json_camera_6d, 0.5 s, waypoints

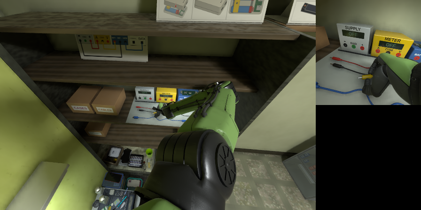R -14 61 872, -44 55 71, 18 -72 67, 8, tips 18 30 107, 18 62 108, 6 43 75, -10 40 66. Base. Head -63 45. Camera 1610, 0 -71 -71
{"arm": {"position": [-0.014, 0.061, 0.872], "rotation": [-0.880, -0.425, -0.213, 0.184, -0.718, 0.671], "gripper": 0.008, "thumb": [0.018, 0.030, 0.107], "index": [0.018, 0.062, 0.108], "middle": [0.006, 0.043, 0.075], "ring": [-0.010, 0.040, 0.066]}, "base": [0.000, 0.000, 0.000], "head": [-1.093, 0.787]}

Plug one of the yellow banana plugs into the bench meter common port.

{"arm": {"position": [-0.014, 0.061, 0.873], "rotation": [-0.879, -0.425, -0.216, 0.184, -0.720, 0.669], "gripper": 0.000, "thumb": [0.017, 0.033, 0.106], "index": [0.019, 0.053, 0.108], "middle": [0.006, 0.044, 0.075], "ring": [-0.010, 0.041, 0.066]}, "base": [0.000, 0.000, 0.000], "head": [-1.091, 0.786]}
